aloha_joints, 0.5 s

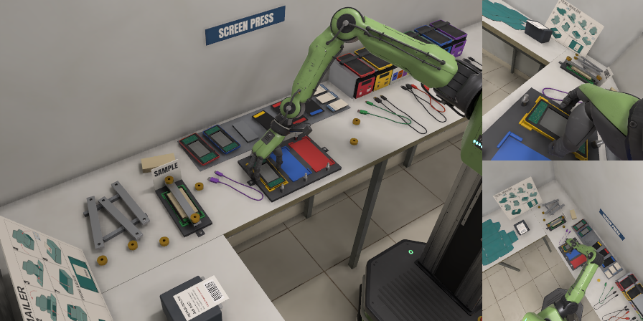R joints -51 118 96 -2 121, 494 -442 27, 0 8 -100, 100 -2 0, 71, tips 15 5 125, 24 89 126, 6 92 125, -10 43 56. Torso joints 624. Base. Camera 1131 427 1128, -38 -61 -70, -85 53 -1
[-0.895, 2.053, 1.674, -0.043, 2.115, 0.74, 0.015, 0.005, 0.125, 0.024, 0.089, 0.126, 0.006, 0.092, 0.125, -0.010, 0.043, 0.056, 0.624, 0.000, 0.000, 0.000]

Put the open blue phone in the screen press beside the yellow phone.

[-0.792, 1.917, 1.482, 0.262, 1.991, 0.74, 0.015, 0.004, 0.125, 0.024, 0.090, 0.126, 0.006, 0.091, 0.126, -0.010, 0.040, 0.064, 0.624, 0.000, 0.000, 0.001]
